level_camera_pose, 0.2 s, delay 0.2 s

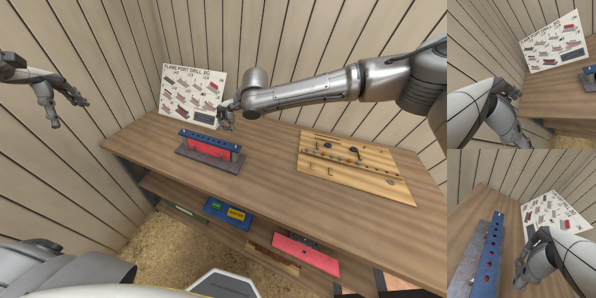R 10 375 519, 0 100 -1, -64 0 77, 8, tips 17 34 122, 19 67 124, 7 48 68, -11 46 61. L -458 233 400, 0 100 0, 12 0 -99, 104, tips 9 10 133, 25 -112 135, 6 -113 135, -11 -113 131. Base. Camera 516, 0 69 72, 100 0 0
R503594380500600499436500577008t500500500i500500500m500500500r500500500 L386558350500600500512500401104t500500500i500500500m500500500r500500500 B500500500

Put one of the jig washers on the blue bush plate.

R478590383500600500440500580000t501507498i501493497r500500501
